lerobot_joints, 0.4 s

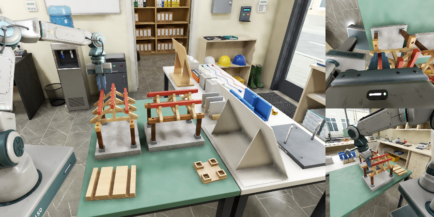R joints 71 -34 122 88 18 82 -55, 245 446 234, 6 -23 -97, 97 26 0, 11. Torso joints 525. Base. Camera 606 -452 637, -6 87 -49, 100 7 0
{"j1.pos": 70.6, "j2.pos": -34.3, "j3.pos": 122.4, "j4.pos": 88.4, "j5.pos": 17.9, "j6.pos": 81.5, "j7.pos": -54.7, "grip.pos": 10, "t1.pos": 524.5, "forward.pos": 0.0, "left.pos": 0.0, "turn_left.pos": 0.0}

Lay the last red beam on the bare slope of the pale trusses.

{"j1.pos": 70.4, "j2.pos": -34.6, "j3.pos": 122.5, "j4.pos": 89.2, "j5.pos": 18.1, "j6.pos": 80.7, "j7.pos": -54.7, "grip.pos": 0, "t1.pos": 524.5, "forward.pos": 0.0, "left.pos": 0.0, "turn_left.pos": 0.0}
